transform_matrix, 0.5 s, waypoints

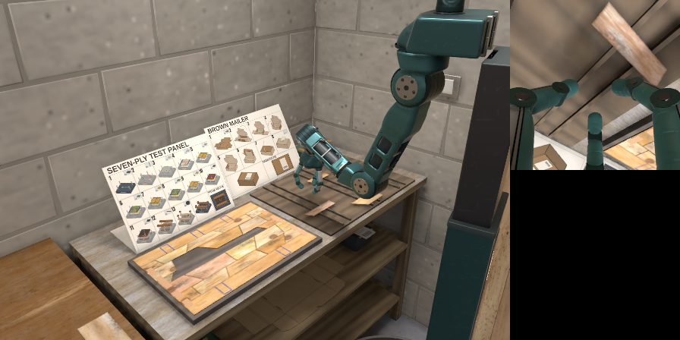R 457 -157 87, 10 -2 -99, 1 100 -2, 45, tips 0 -31 153, 26 15 153, -27 15 153. Base. Camera -203 1150 867, 51 -74 -44, -83 -56 -3
matrix: -0.995 0.013 0.099 0.457 0.011 1.000 -0.017 -0.157 -0.100 -0.016 -0.995 0.087; gripper: 0.045; thumb: 0.000 -0.031 0.153; index: 0.026 0.015 0.153; middle: -0.027 0.015 0.153
base: 0.000 0.000 0.000

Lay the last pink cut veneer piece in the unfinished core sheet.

matrix: -0.958 -0.286 0.000 0.401 -0.286 0.958 -0.001 -0.144 0.000 -0.001 -1.000 0.059; gripper: 0.046; thumb: 0.000 -0.031 0.152; index: 0.027 0.015 0.153; middle: -0.027 0.016 0.153
